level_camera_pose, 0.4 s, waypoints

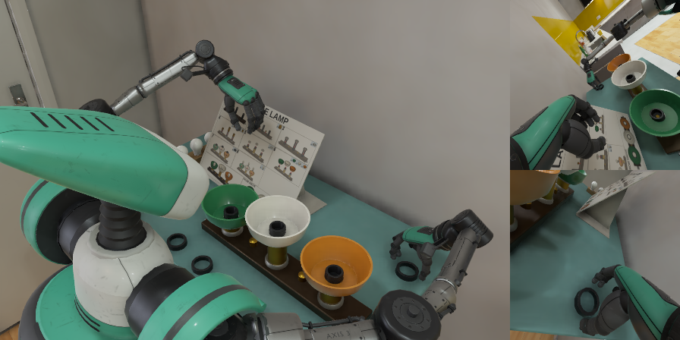R 372 792 721, 0 100 0, -50 0 87, 69, tips 15 5 125, 24 89 126, 6 89 126, -10 40 66, -21 39 59. L -37 550 995, 12 99 -8, -81 15 57, 27, tips 15 -25 125, 21 -68 125, 4 -67 125, -13 -68 122, -27 -71 109. Base. Camera 823, -1 57 82, 100 1 0
R593698430500600500450500587069t500500500i500500500m500500500r500500500l500500500 L491637499512599492419515557027t500500500i500500500m500500500r500500500l500500500 B500500500

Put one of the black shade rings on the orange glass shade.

R593702430500600500450500587070l501499500 Li500499500r500499500
